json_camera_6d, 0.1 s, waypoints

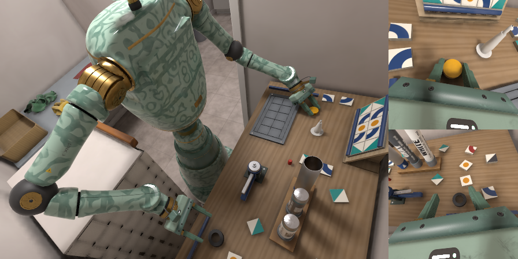R 31 326 652, 84 52 18, -39 79 -47, 71. L 579 -94 939, 62 79 2, -77 61 -21, 42. Base. Camera 843, -27 -58 -77
{"right": {"position": [0.031, 0.326, 0.652], "rotation": [0.386, -0.326, -0.863, -0.391, 0.790, -0.473], "gripper": 0.071}, "left": {"position": [0.579, -0.094, 0.939], "rotation": [0.173, -0.112, -0.979, -0.769, 0.606, -0.205], "gripper": 0.042}, "base": [0.000, 0.000, 0.000]}

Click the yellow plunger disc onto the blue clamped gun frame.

{"right": {"position": [0.032, 0.326, 0.653], "rotation": [0.385, -0.324, -0.864, -0.392, 0.790, -0.471], "gripper": 0.071}, "left": {"position": [0.549, -0.110, 0.913], "rotation": [0.177, -0.110, -0.978, -0.768, 0.606, -0.207], "gripper": 0.031}, "base": [0.000, -0.001, 0.000]}
